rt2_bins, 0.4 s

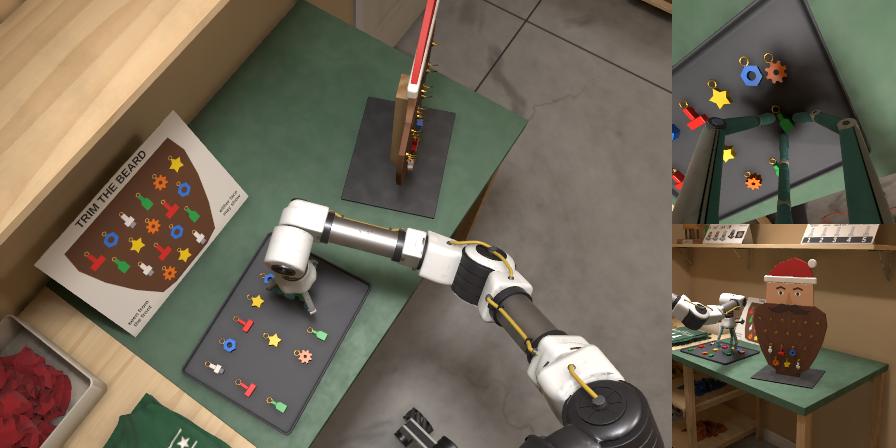R 575 -79 21, 0 0 -100, -67 -75 0, 31, tips 0 -22 199, 19 11 199, -19 11 200. Base. Camera 195 87 1415, 31 -23 -93, -66 -75 -3

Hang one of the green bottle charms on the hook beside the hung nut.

0 128 128 126 128 128 128 231 128 132 128 125 126 128 132 126 128 128 128 128
